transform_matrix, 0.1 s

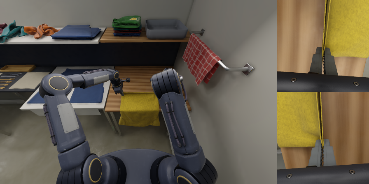R 581 -157 834, 8 17 -98, 100 -2 8, 3. L 582 131 833, 7 -17 -98, -100 -1 -7, 3. Base. Head 0 49. Camera 52 1 1464, 66 0 -75, 0 -100 0
right matrix: 0.002 0.996 0.084 0.581 0.986 -0.016 0.166 -0.157 0.167 0.083 -0.983 0.834; gripper: 0.003
left matrix: 0.000 -0.997 0.075 0.582 -0.985 -0.014 -0.175 0.131 0.175 -0.074 -0.982 0.833; gripper: 0.003
base: 0.000 0.000 0.000
head: -0.001 0.851

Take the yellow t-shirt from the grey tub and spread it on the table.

right matrix: 0.004 0.992 0.129 0.612 0.986 -0.025 0.165 -0.158 0.167 0.126 -0.978 0.829; gripper: 0.000
left matrix: 0.001 -0.993 0.120 0.613 -0.984 -0.022 -0.174 0.130 0.176 -0.118 -0.977 0.828; gripper: 0.004
head: 0.002 0.849
